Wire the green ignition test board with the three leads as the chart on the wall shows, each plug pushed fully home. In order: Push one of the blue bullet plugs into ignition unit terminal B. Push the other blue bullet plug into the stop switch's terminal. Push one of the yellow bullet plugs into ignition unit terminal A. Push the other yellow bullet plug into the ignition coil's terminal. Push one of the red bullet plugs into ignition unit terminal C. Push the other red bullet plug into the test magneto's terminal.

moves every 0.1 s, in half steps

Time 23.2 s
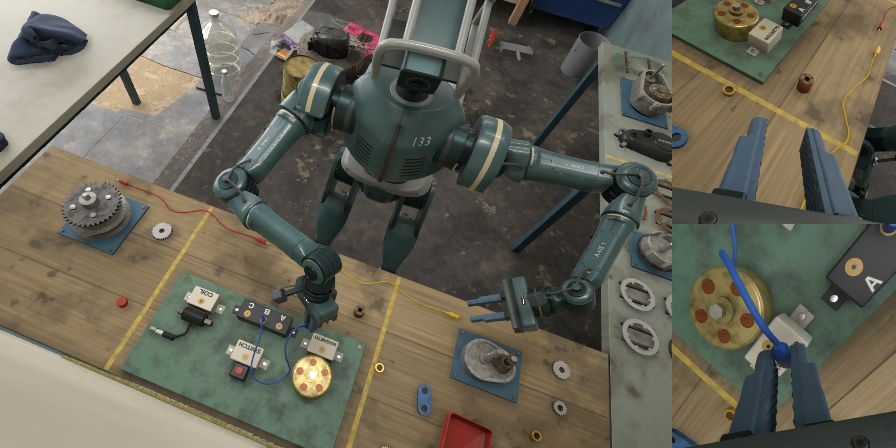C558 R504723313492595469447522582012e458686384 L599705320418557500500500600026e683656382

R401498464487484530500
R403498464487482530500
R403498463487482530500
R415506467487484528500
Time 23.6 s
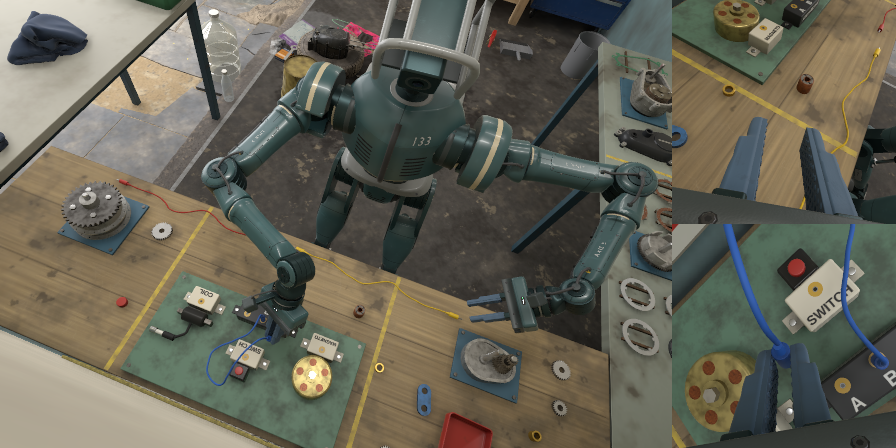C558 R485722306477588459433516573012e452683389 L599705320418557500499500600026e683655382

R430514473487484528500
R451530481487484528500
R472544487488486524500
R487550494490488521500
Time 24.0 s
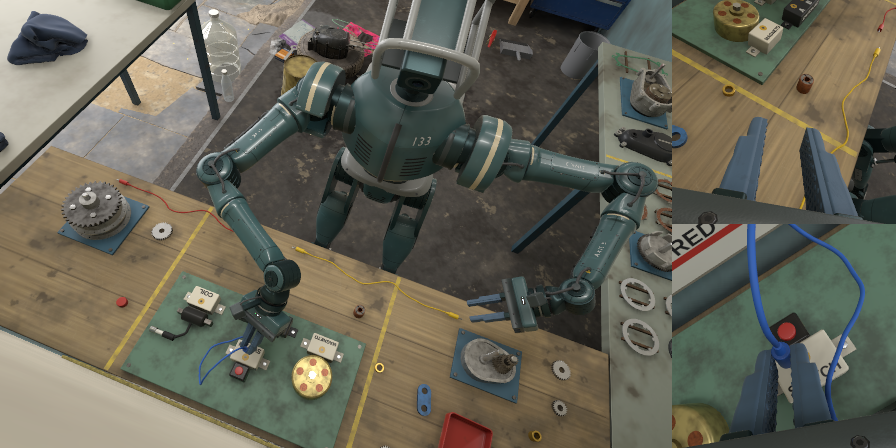C558 R470729300464576447422506562012e448684392 L599705320418557500500500600026e683655382

R496546497493490517500
R500530498494494511500
R502516500497498506500
R502506500
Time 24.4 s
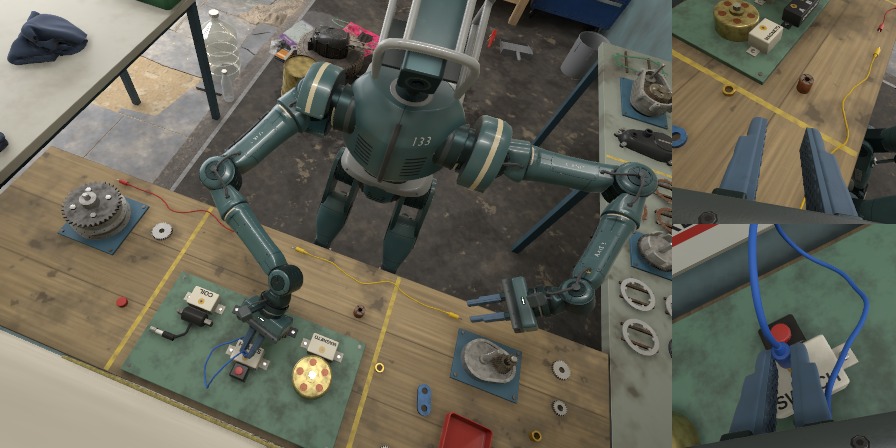C558 R470736300459570442418501558012e449688393 L599705320418557500500500600026e683655382

hold
hold
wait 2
R498502502
R496506501
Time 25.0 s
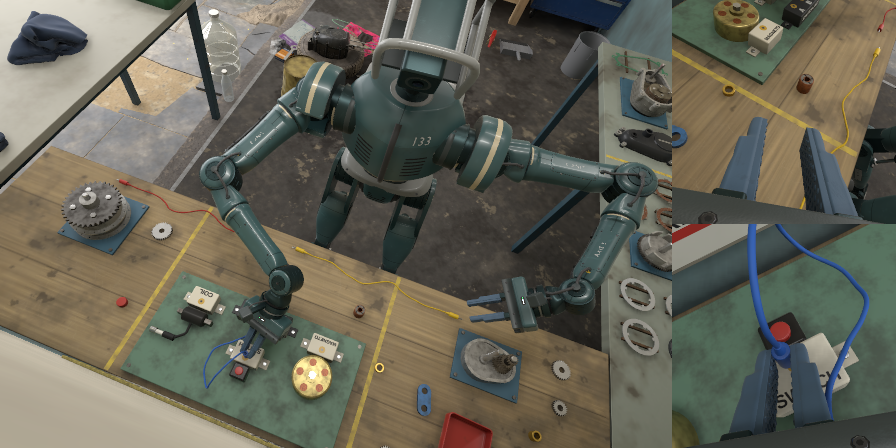C558 R470736300459571442418501558012e449688393 L599705320418557500500500600026e683656382

R494510501
R494514501
R496518501
R498520502
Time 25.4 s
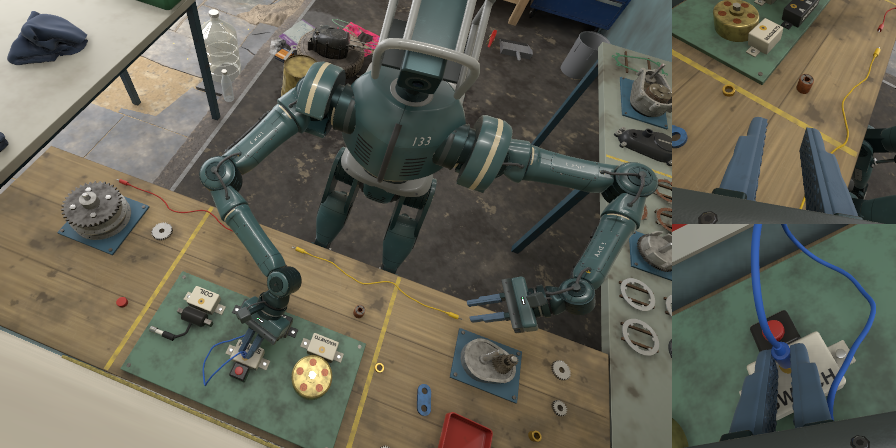C558 R468739300459570442418501558012e449689394 L599705320418557500500500600026e683655382

R500522502
R499530504
R497534504
R497540506
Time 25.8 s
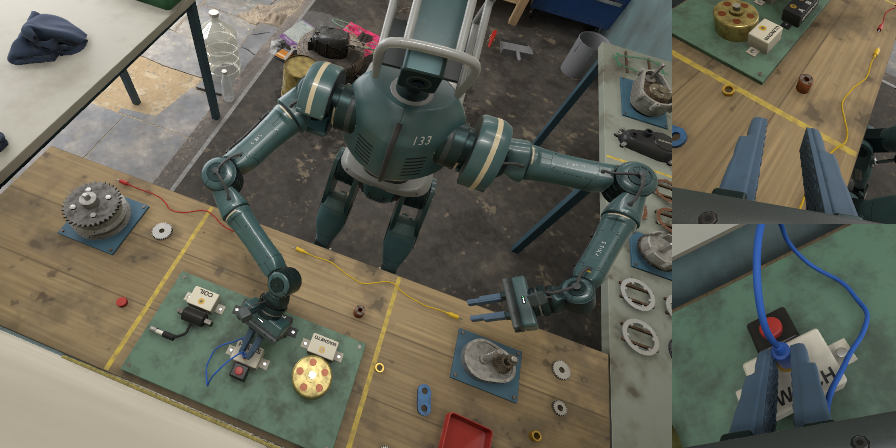C558 R468741300459569440418501558012e449690394 L600705321418557500500500600026e683655382

R497540506
R497538506
hold
hold
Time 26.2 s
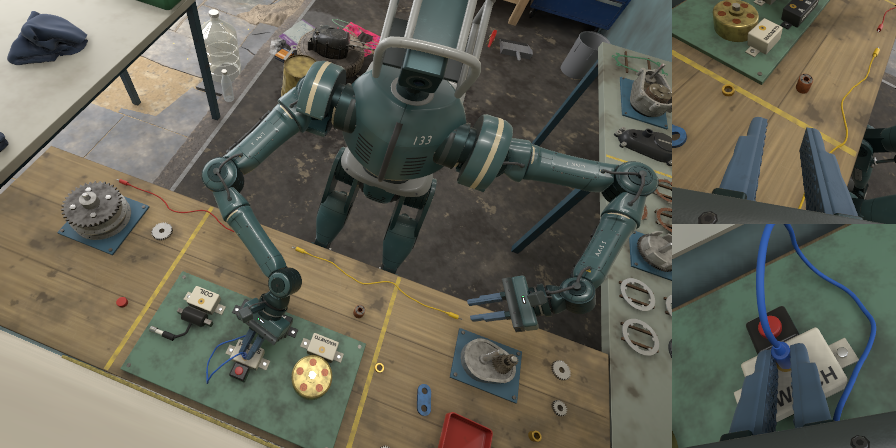C558 R468742300458568439418501558012e449691394 L600705321418557500500500600026e683655382

L497500495
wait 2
R497534506
R497528506509500495514
R499518504
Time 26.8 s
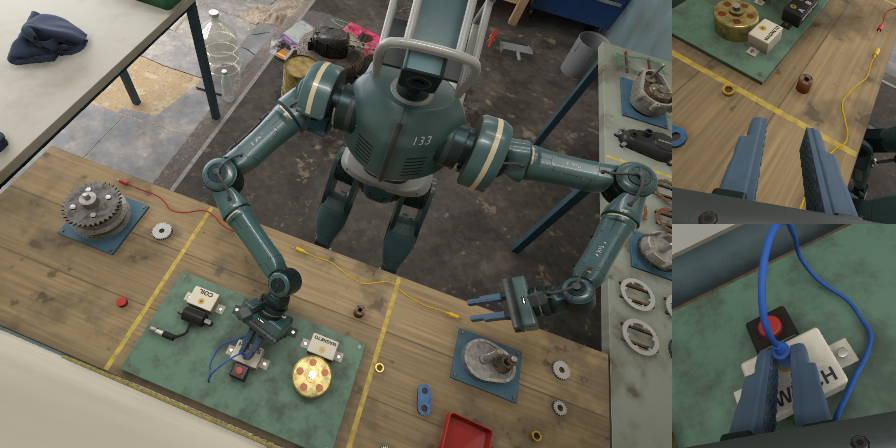C558 R468742300459568440418501557014e449691394 L599705320418557500500500600026e683656382

R500504502
R498492500
R500486500500500500500 L500500502500500500516
R507478507 L495502503500502500500
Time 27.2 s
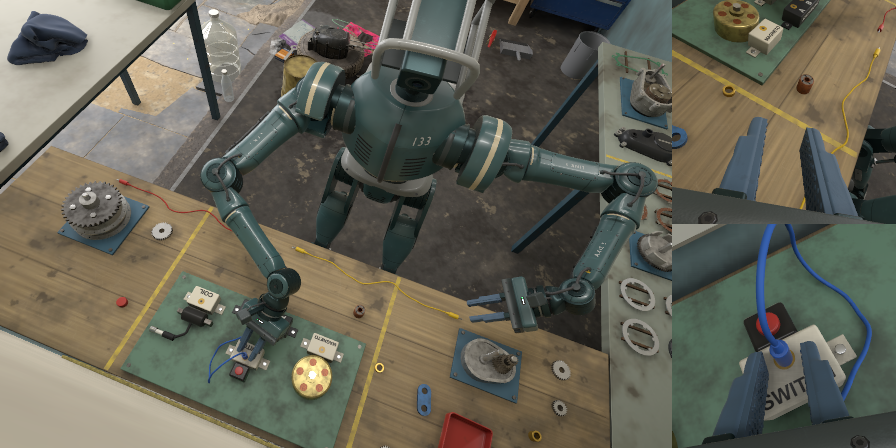C558 R468742301459570442418501558026e449690394 L599705320418557500500500600026e683656382

R512468514 L486504508
R516452523 L468510519500504500500
R517440529 L450516530500506500500
R514440537500502498500 L434522539500506500500
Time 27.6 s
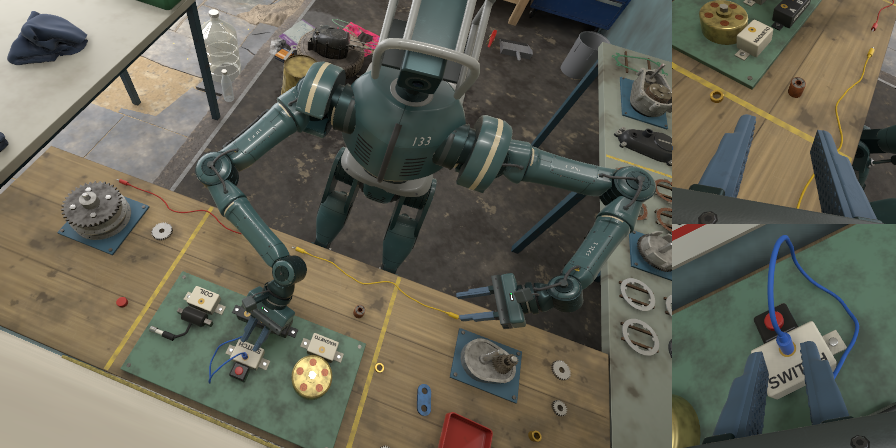C558 R472732305459570442418501558026e446686395 L592707324418557503503500600042e683658380

R508444546501504492500e476484522 L421526545500508500500
R493456564503510484500 L416526550500510500500
R476468579504516476500 L416526548500510500500
R466474591505518472500 L416526550500510500500
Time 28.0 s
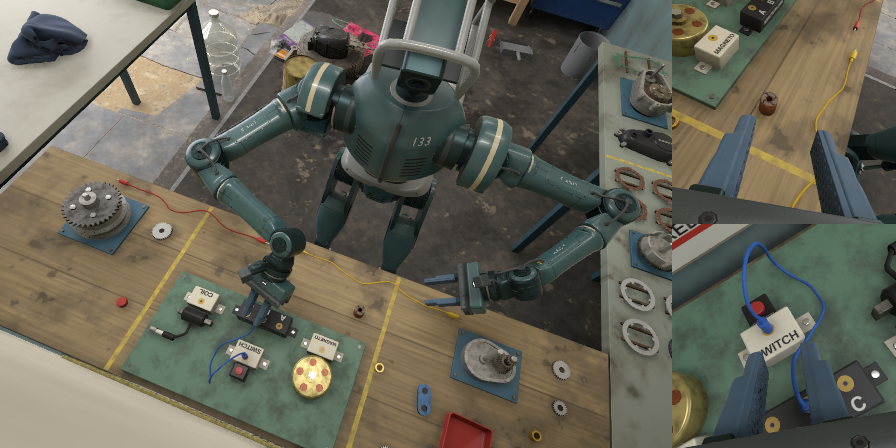C558 R472722316463574444422507562026e439683404 L577712333418557507509500600042e680672373

R463478595505518470500 L416526550500508500500
R463478595506520468500 L416526550500508500500
R463478595506520468500 L416526550500510500500
R465478595506520468500 L418526548500510500500
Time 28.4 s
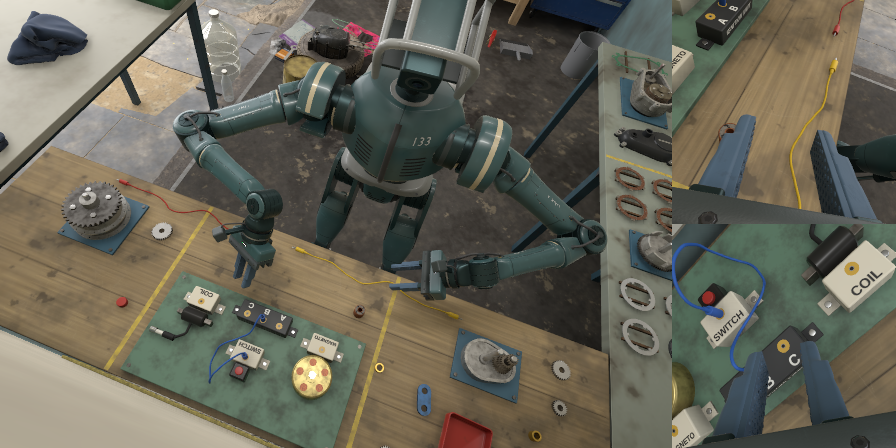C558 R463716340475584452437523574026e429679424 L556719346419557514517499599042e670691364

R465478593506520468500 L418526548498508500500e434564458
R463476595506520467500 L416528548498508500500e426562458
R465478593506520468500 L419528547500510500500
R466478589505518470500 L418528548500510500500
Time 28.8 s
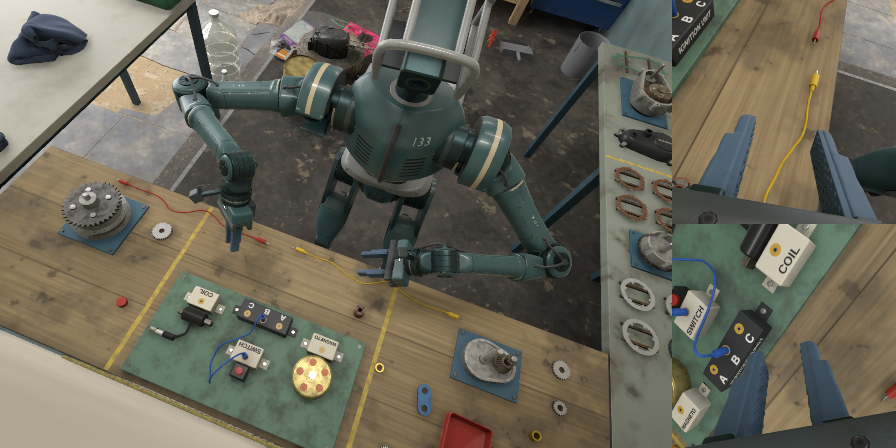C558 R455711361489590458455534583026e425672450 L537725357420557520524500597042e654706355

R470480578505516472500 L418526548500508500500
R480486553503512480500 L418526548500508500500
R489492528502506490500 L418526548500510500500
R494498511 L419528545500510500500
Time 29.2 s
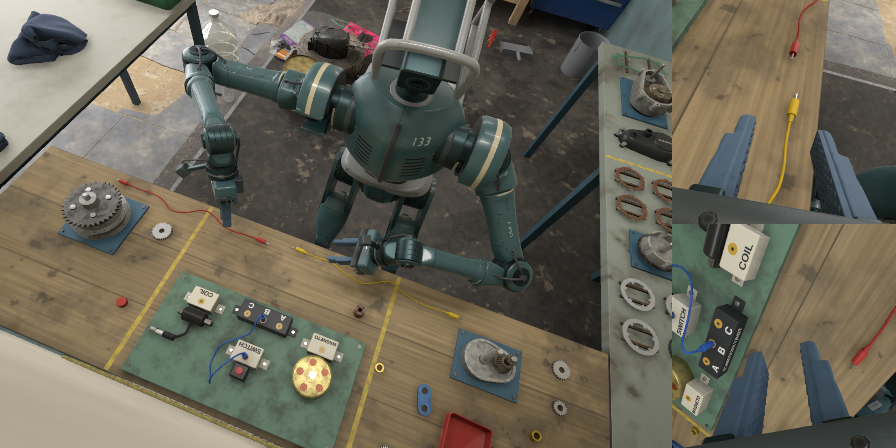C558 R451707373499591460468538587026e428667466 L518731368422557525531500595042e634717352

R497500504 L421530545500508500500
R500500500 L430534540500506500500
L441540532500506500500
L457540523500506500500
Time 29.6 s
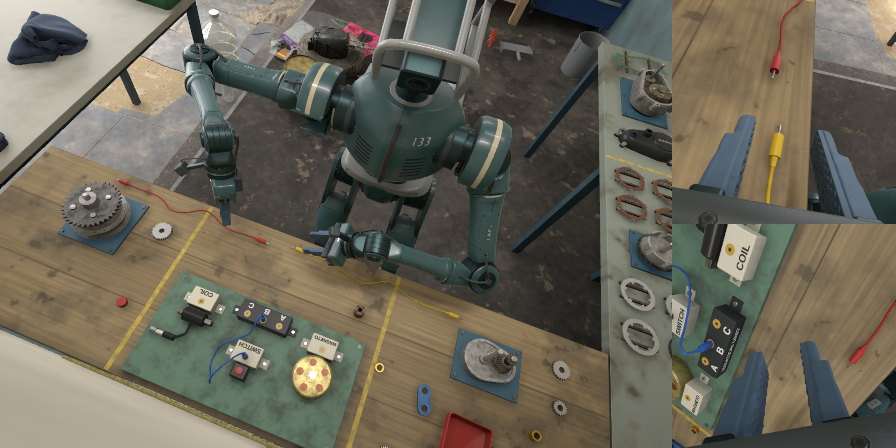C558 R450707374499592460468538587026e428666467 L503739377424557530536500593042e617724353

L471536513500504500500
L485526505500502500500
L493514503
L498506502
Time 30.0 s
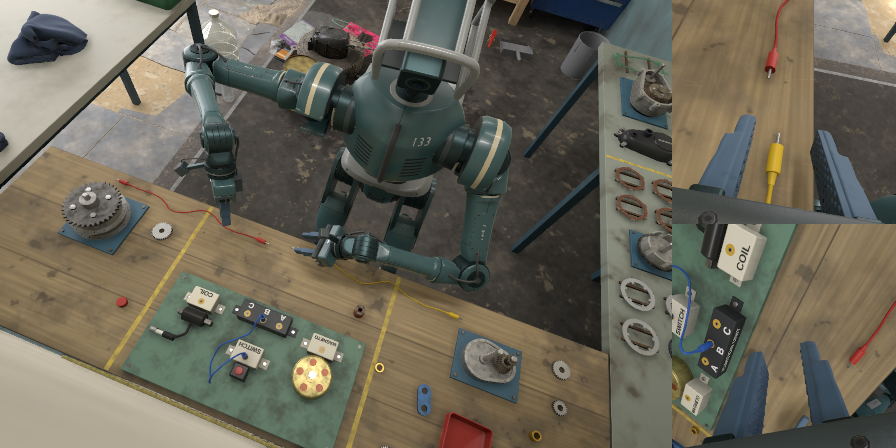C558 R450707374499592460468538587026e428666467 L498745379425557532539499592042e613726355

hold
hold
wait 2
L500506498500500500484
L500514498
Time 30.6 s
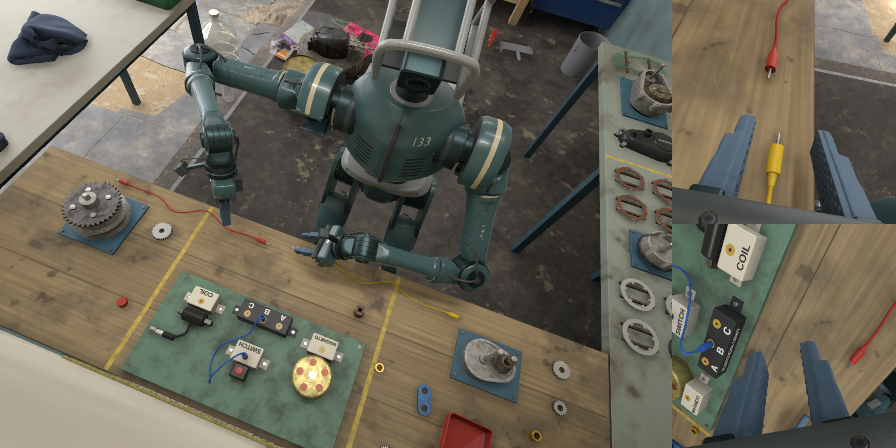C558 R450707374499592460468538587026e428666467 L498745379425557532538499592042e613726355

L502530500
L502540500498498502500
L502540500
L500534500
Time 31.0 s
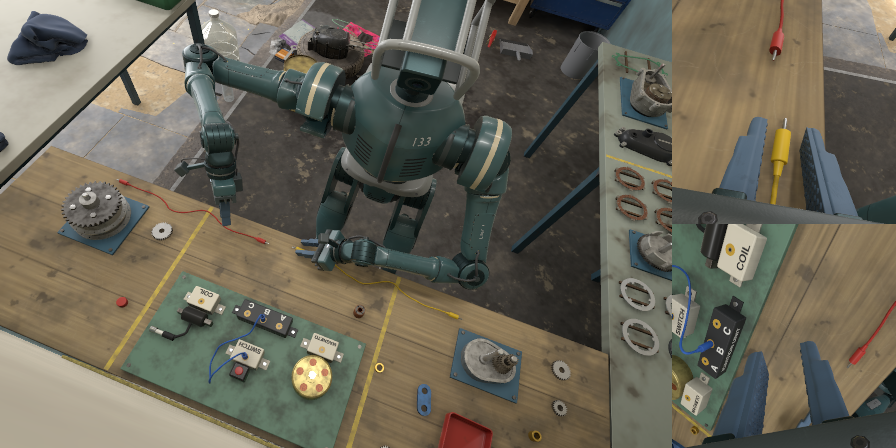C558 R450707374499592460468538587026e428666467 L499753379424557531538501593026e615728358

L500522500
L500510500
hold
hold
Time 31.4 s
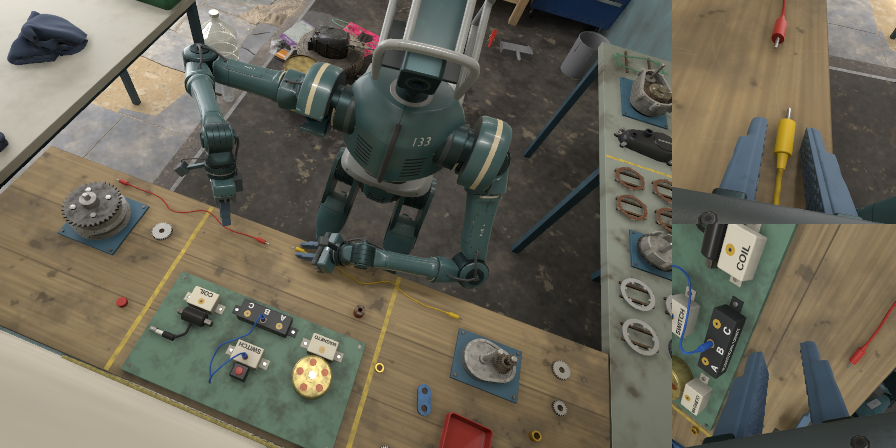C558 R450707374499592460468538587026e428666467 L499756379424557531538501593026e615729359

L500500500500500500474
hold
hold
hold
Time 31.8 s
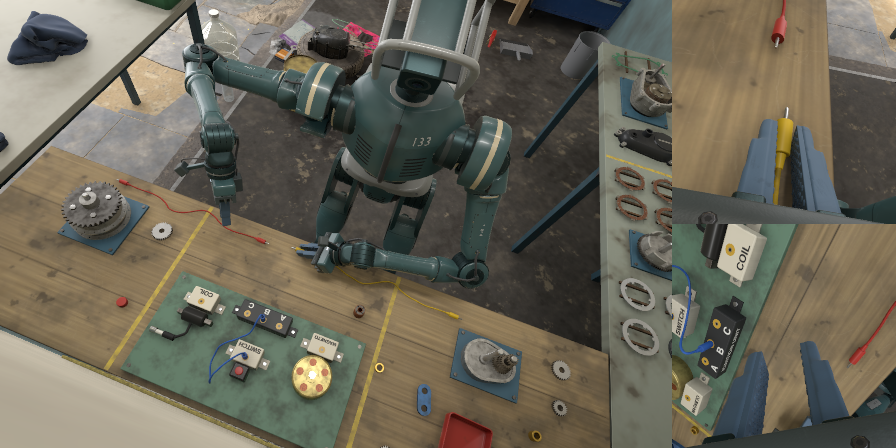C558 R450707374499592460468538587026e428666467 L499756379424557531538501593012e615729359

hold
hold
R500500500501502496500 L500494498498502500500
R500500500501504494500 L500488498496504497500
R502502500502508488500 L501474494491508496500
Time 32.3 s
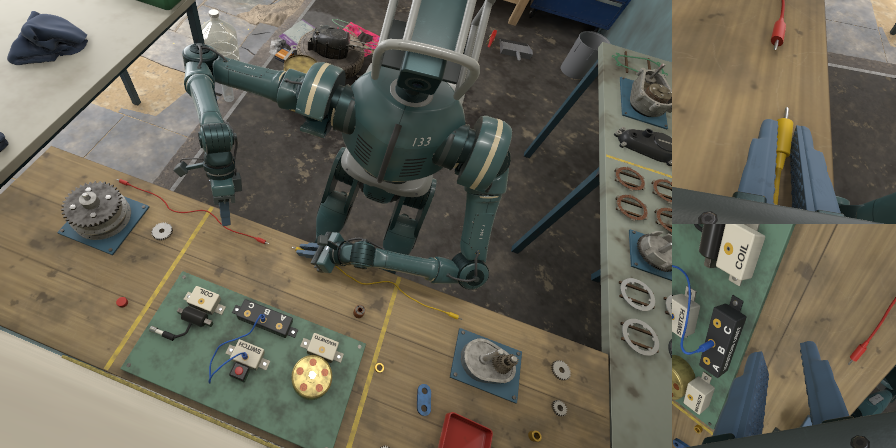C558 R450707374501592460471538588026e428666467 L499754379425559531540502592012e615728358

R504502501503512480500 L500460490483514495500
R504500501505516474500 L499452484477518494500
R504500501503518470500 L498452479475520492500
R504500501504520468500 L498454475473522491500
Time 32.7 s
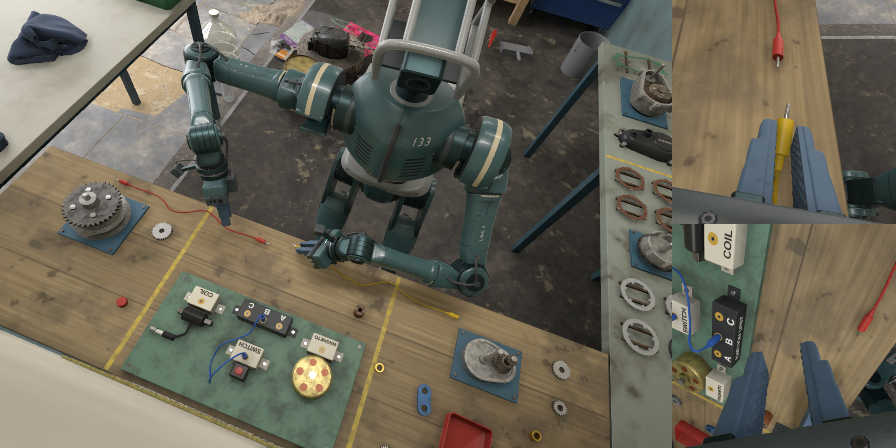C558 R451707374515591462491540591026e428666468 L498743375433568530553515584012e609720349

R504500501505520470500 L497460473471524491500
R506500499505518470500 L497462473473524491500
R506500499504518468500 L497460471473522491500
R504500501504520468500 L497460471471522493500
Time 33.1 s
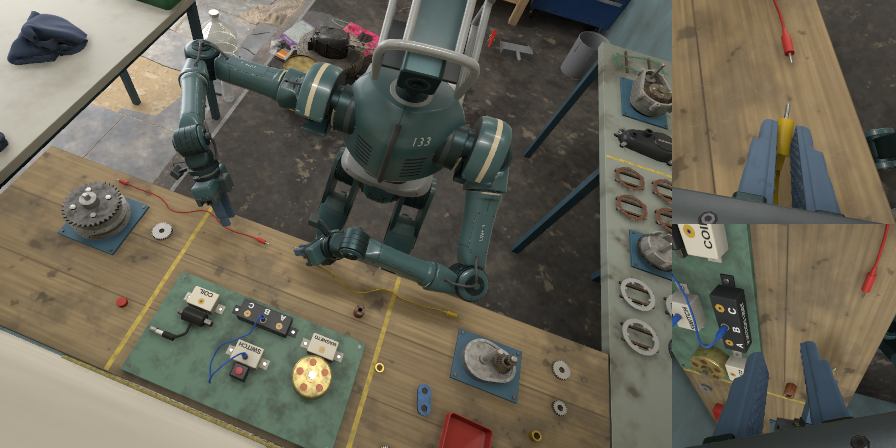C558 R453707374531587461513536592026e429665470 L498734368443578525568528568011e602709341

R504498499506520468500 L497460471471522493500
R504498499505518470500 L497460469471522491500
R504498499503518470500 L495462469473522491500
R504498499504520468500 L496468467471522491500
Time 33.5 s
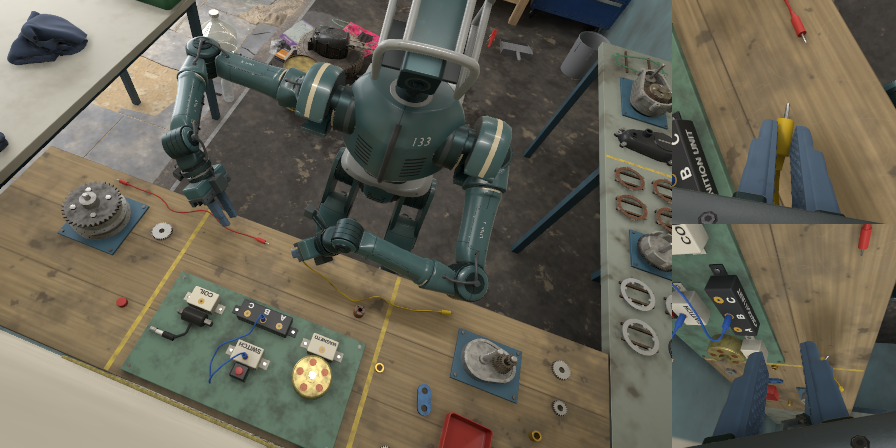C558 R454707374545579458535528590026e430665472 L497726361451586517580536548011e595697336

R504498499506520468500 L496474465471522491500
R504498499505520470500 L493482458471522493500
R502498498506520468500 L492492454473524493500
R502496498504518468500 L492498454473522491500
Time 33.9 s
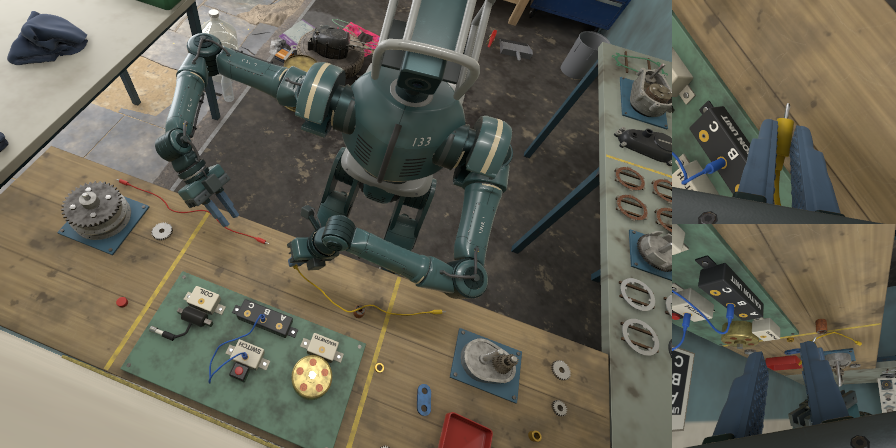C558 R454707373555570454551516585026e430664474 L496722353458590507588539528011e590688334

R502496498503518470500 L492500452471522491500
R502496498503516474500 L490500452471522493500
R502498498504514478500 L492502452471522493500
R500500498502510486500 L493500450471522491500
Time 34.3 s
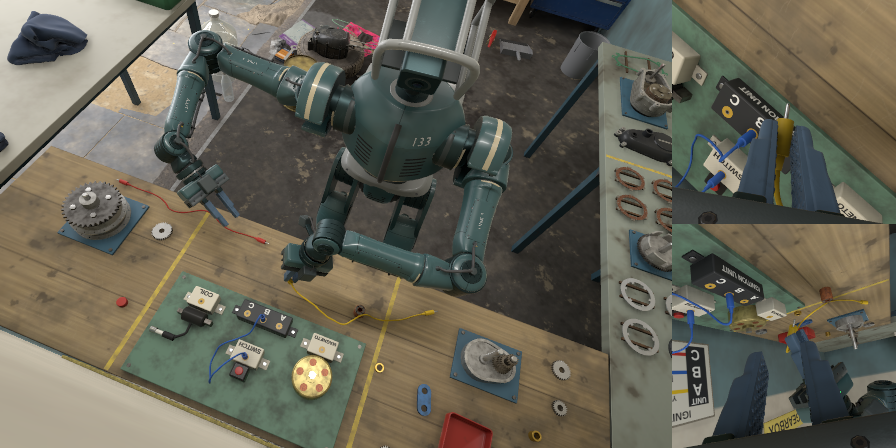C558 R455706373562558448564501577026e431663475 L494723341465593492594535501011e587682333

R500500498501504492500 L490500452473522491500
R500500500 L490500452471522493500
L490500452471522493500
L490500452471522493500
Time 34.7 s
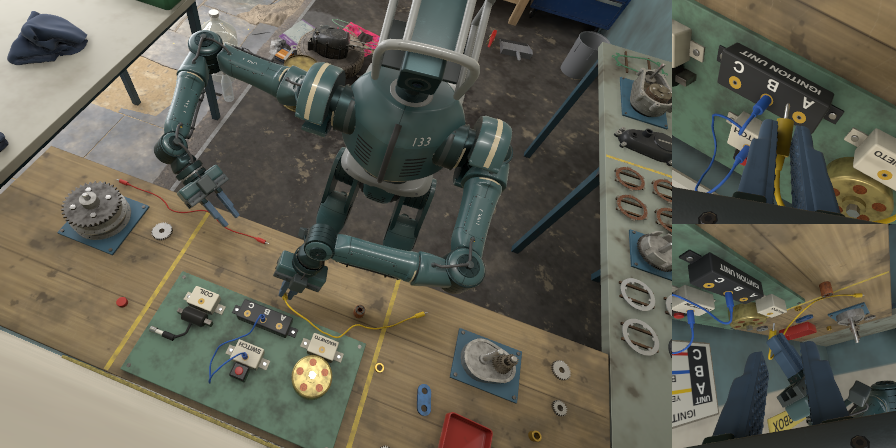C558 R455706373563557447564499576026e431663475 L491723330468592478594527478011e584677334

L490500452471522493500
L492506456473522491500
L492514462473522491500
L494532475473522493500
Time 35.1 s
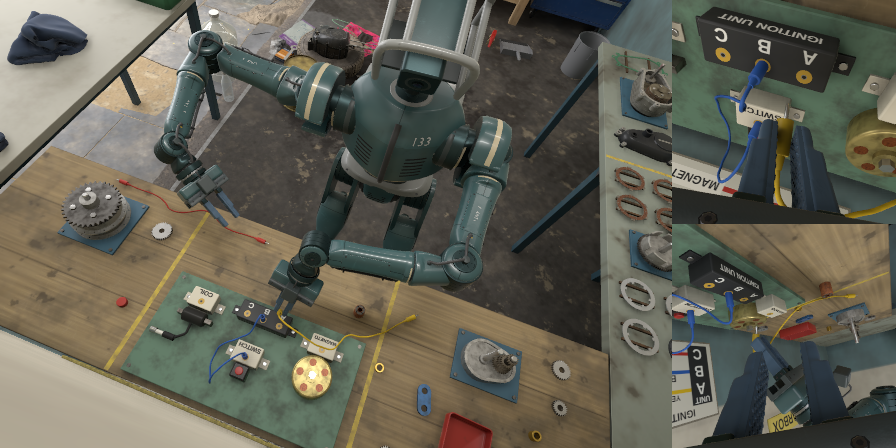C558 R455706373563557447564499576026e431663476 L490724322469589466590516460011e582674334

L497548485473522493500
L499552494477520494500
L499546496481516495500
L500530498487510496500
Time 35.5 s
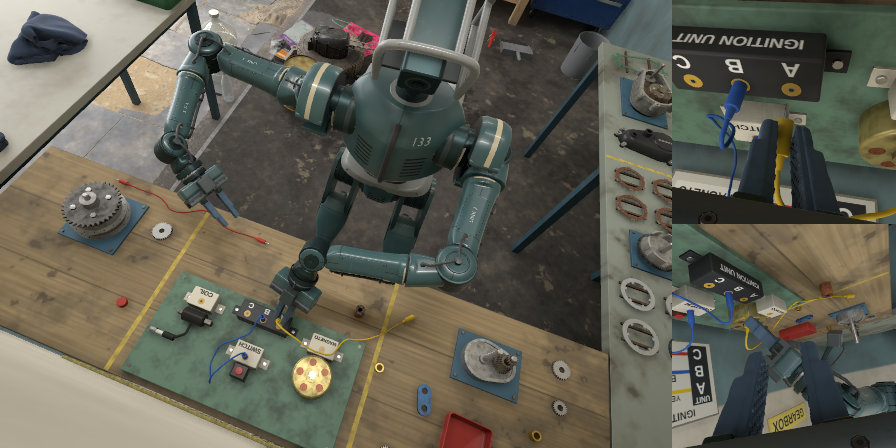C558 R455706373563557447564499576026e431663476 L489735319467583455583503445011e581677335

L500516500
L500506500498502500500
hold
hold
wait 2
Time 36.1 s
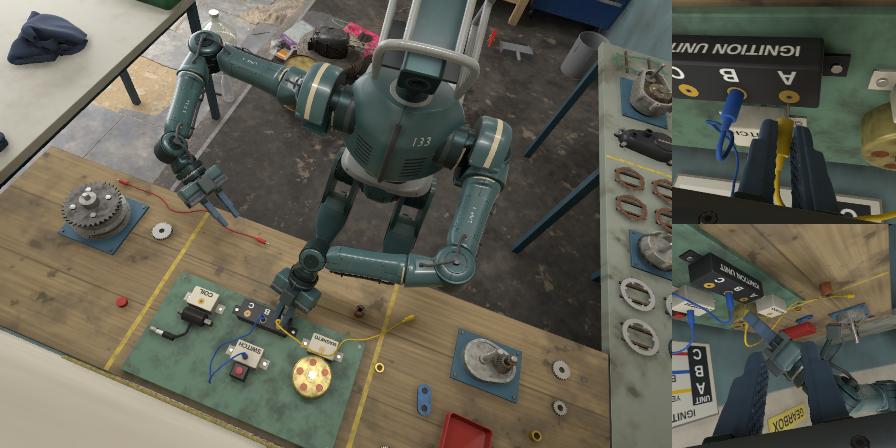C558 R455706373563557447564499576026e431663476 L489737319467582453582500442011e581678335

L500500500496500501500
L500500500491500506500
L500500498484498511500
L500500498479498515500
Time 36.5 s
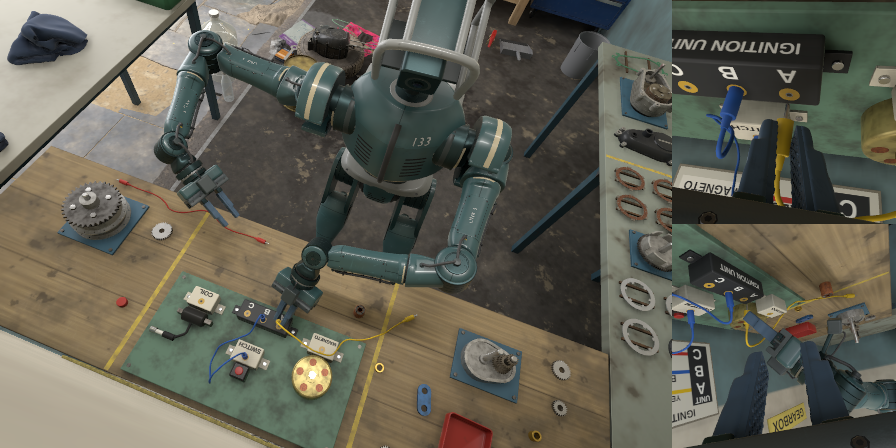C558 R455706373563557447564499577026e431663476 L489737319463577447582500443011e582679335

L500500502481500513500
L500500502488502508500
L500500500495500505500
hold
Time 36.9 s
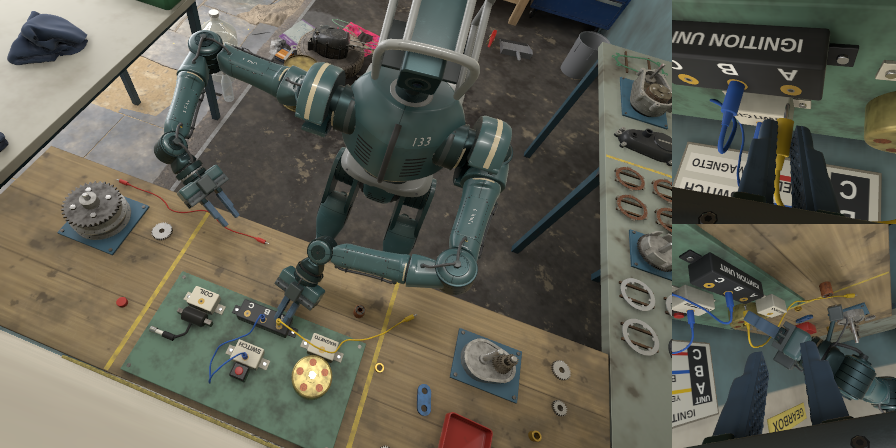C558 R455706373563557447564499577026e431663476 L489736319458568440582500443011e583680335

L500500500500500500500
L500500500
hold
L500504500
L500508500
L500512500
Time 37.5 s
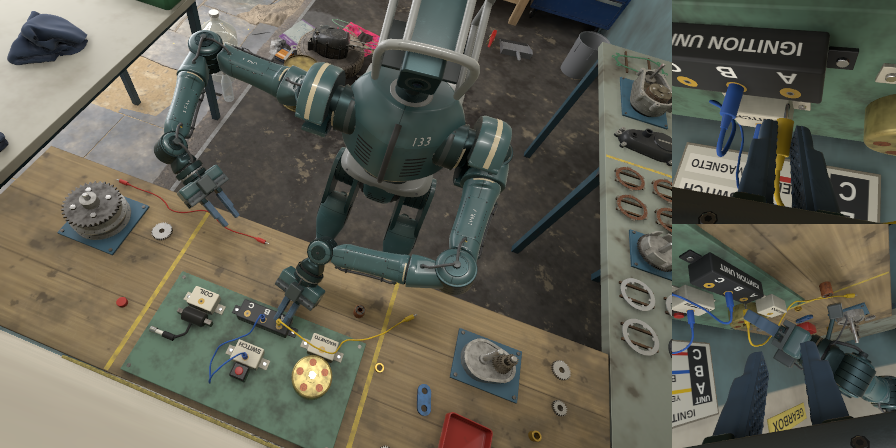C558 R455706373563557447564499577026e431663476 L489737319458568440582500443011e583681335

L500516500
L502518500
L502518500
L502524500
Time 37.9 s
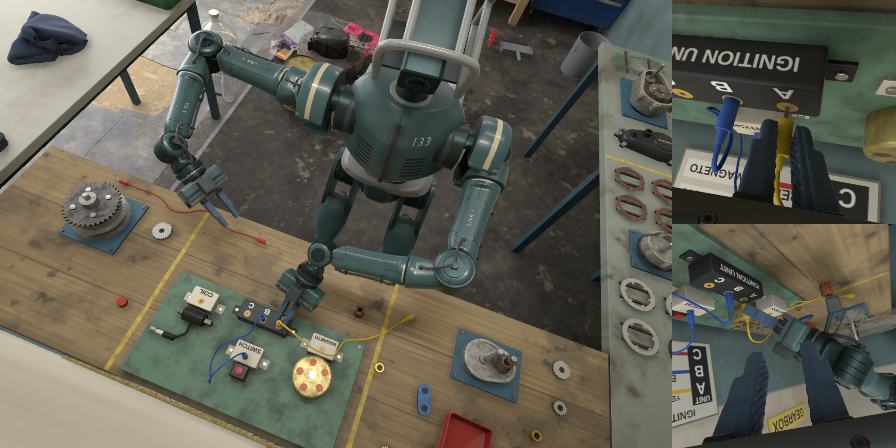C558 R455706373563557447564499576026e431663476 L489740319457568440582500443011e583683335

L502528500
L504528501
L504536499
L504532499
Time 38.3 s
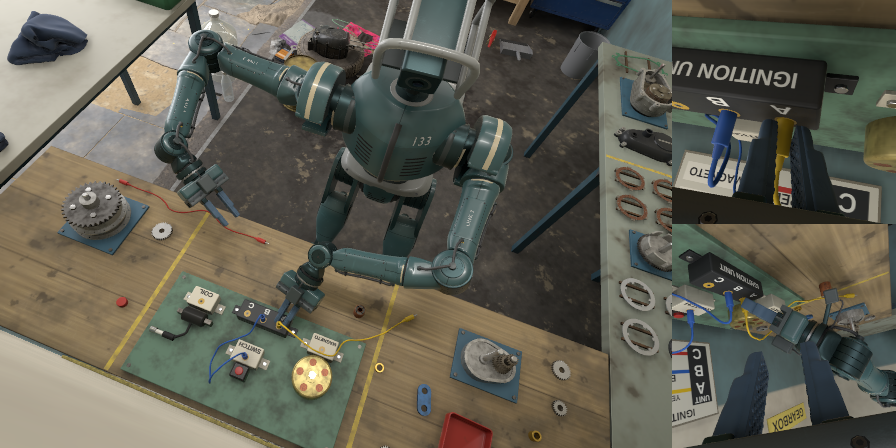C558 R455706373563557447564500576026e431663476 L489743319456566439582501442012e583685336

L506534499
hold
hold
L504530499
L504524499507498493514
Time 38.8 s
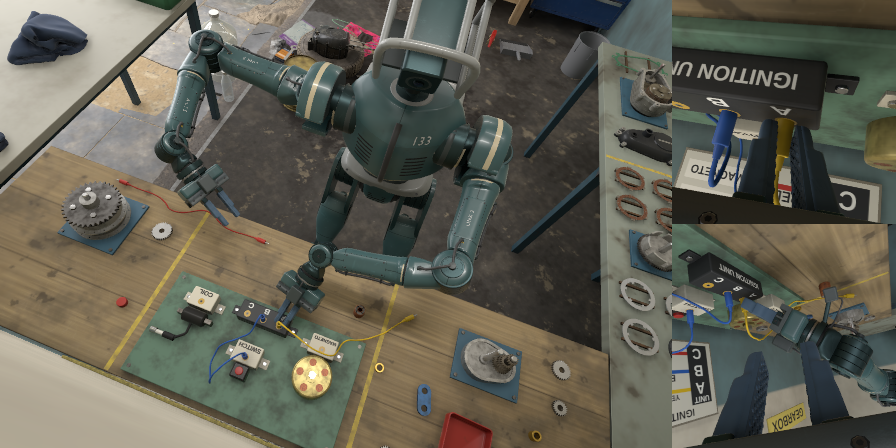C558 R455706373563557447564500576026e431663475 L489743319456565438582501442011e583685336

L504516501
L502502500
L505494497
R502498498500500500517 L504488499
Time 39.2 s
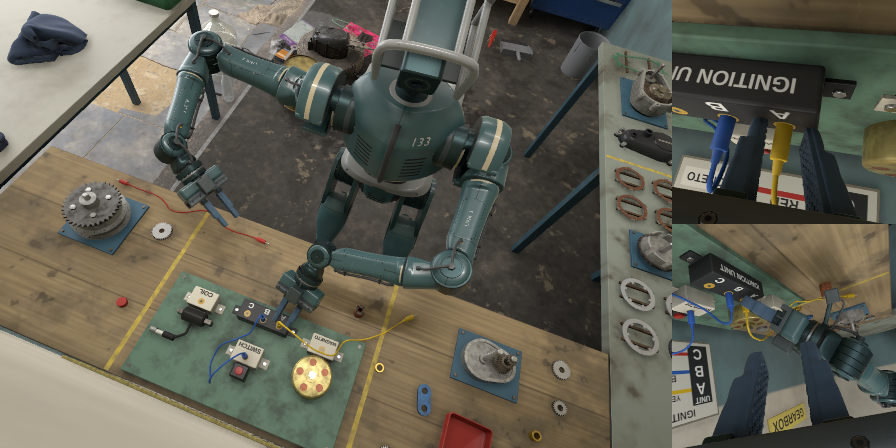C558 R455706373563557448564499577026e431663475 L489744319458568440582500443025e582684336

R507500497 L506476511
R517504495500496502500 L513462521
R539510487500490502500 L520448526
R561516478500486502500 L525442529
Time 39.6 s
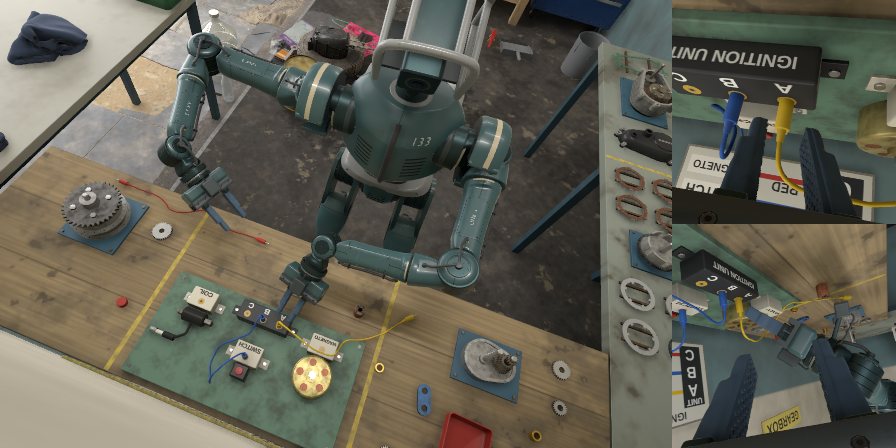C558 R459707371564558450562500579043e430664473 L492735323458568440582500443025e585680334

R578522471500482502500 L536444527504498501500e526476488
R591524467501478504500 L549450519509494504500e545486486
R595524466501476504500 L572464507517488509500e568490484
R596524464499476504500 L590478498522482512500e590494483
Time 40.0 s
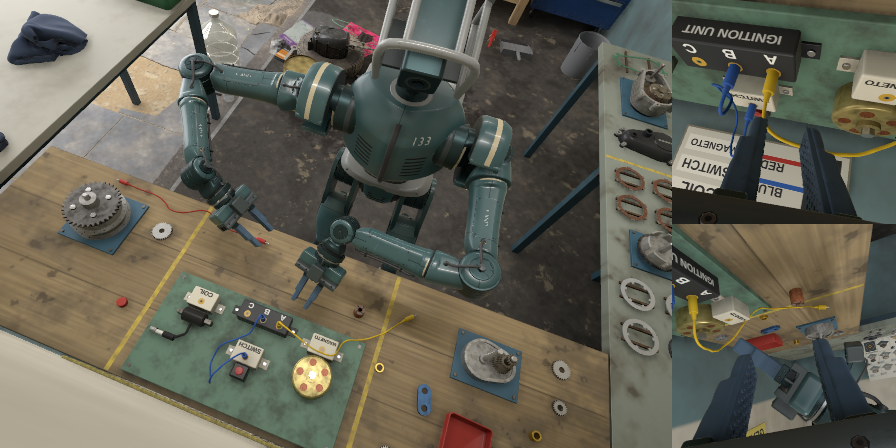C558 R478712364570560461548501588043e426672459 L503725328459571443585507447025e595675330

R598524464499476504500e494536408 L599482493526478513500e604500488
R595524466501476504500 L601484491526478513500
R595524466501476504500 L603484490526478513500
R593524466499478504500 L601486490528478513500
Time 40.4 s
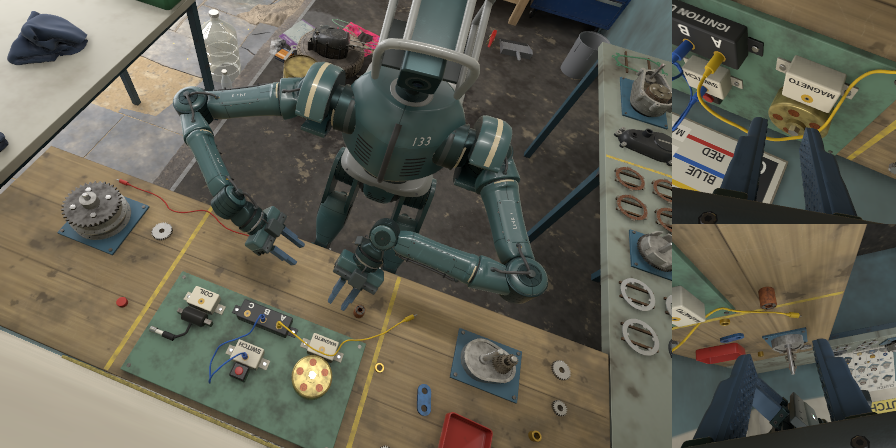C558 R500717356574562475531502595043e426680438 L526720326460577450590524465025e619675329

R593524466499478504500 L601486491528478513500
R593524466501478504500 L601486491526478513500
R593524466499476504500e543520396 L601484491526478515500
R594524464499476504500e553518398 L601484491528478515500
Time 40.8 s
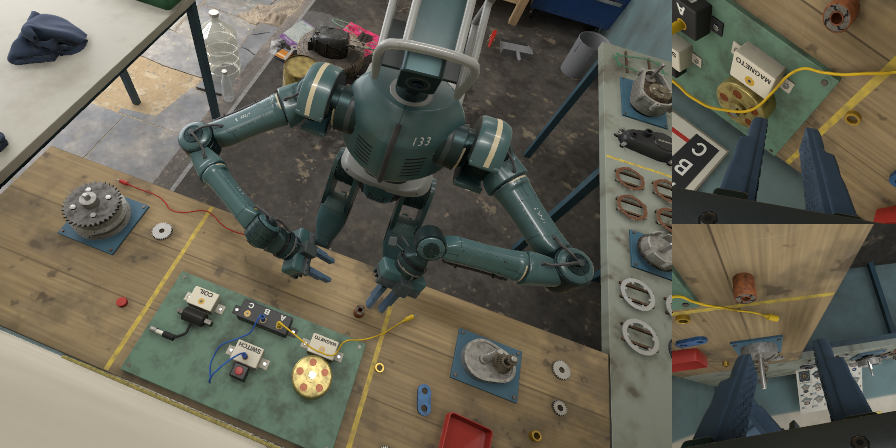C558 R518722349576564487516502599043e434686414 L546717324459581459591538484025e646674337

R591524465499478504500e561520405 L599484491528480513500
R593524466500478502500e569516409 L601482490526480513500
R593524466499478504500 L599482491526478513500
R594524464499476504500 L599482491526478513500
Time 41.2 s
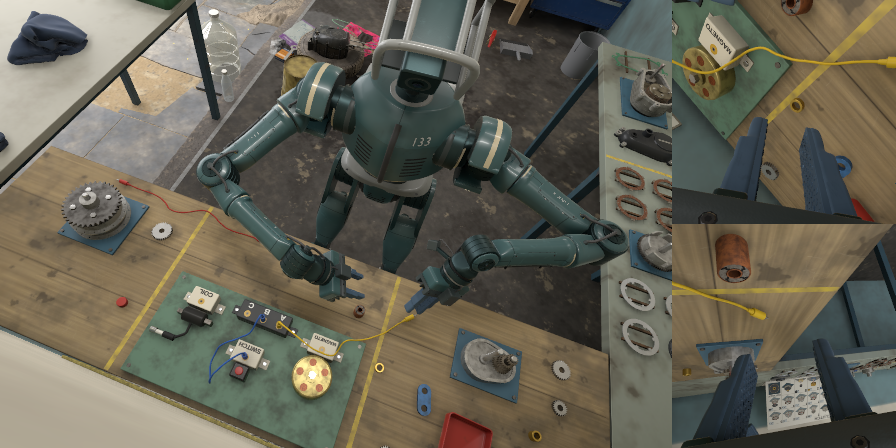C558 R542728340575566502495502600043e449690394 L571713322456585470586549511025e668670355

R594526464501476504500 L601482490526478513500
R592526463501478504500 L599484491526480513500
R591524465499478504500 L593484490526480513500
R591526467499478504500 L585486493524482512500
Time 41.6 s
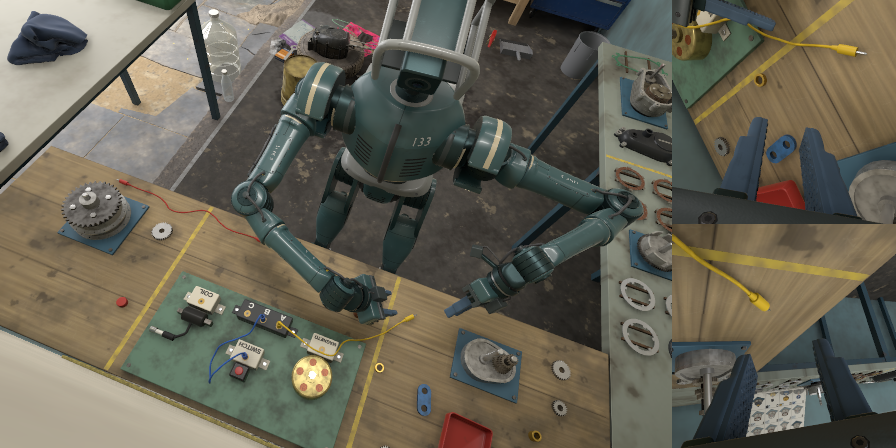C558 R562734332571568516477501597043e472692378 L593709320451585480577553534025e681667374

R580532474499478504500 L558490494517488509500
R568538482500480502500 L533494498509492504500
R548542494498484502500 L513498498
R532540504498488502500 L502500500500500500500
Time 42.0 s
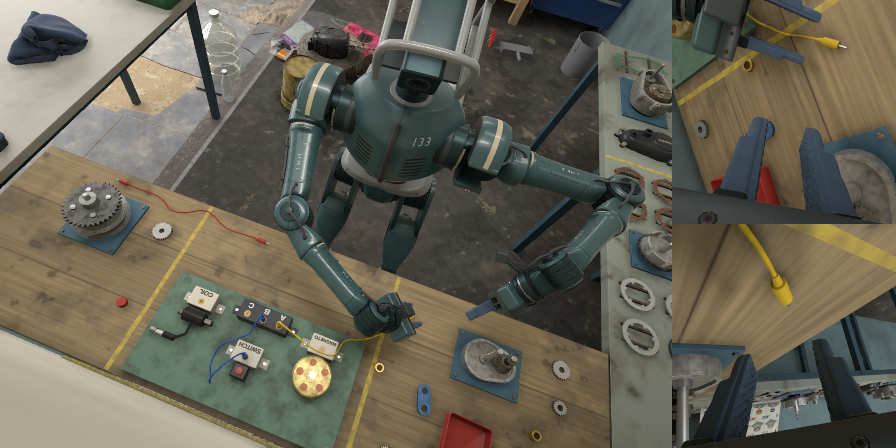C558 R578742328566570528462500592043e496694372 L602707319448584484572553544025e684666381

R517528505500494502500
R508516503500498502500 L500500500
R502506500
hold
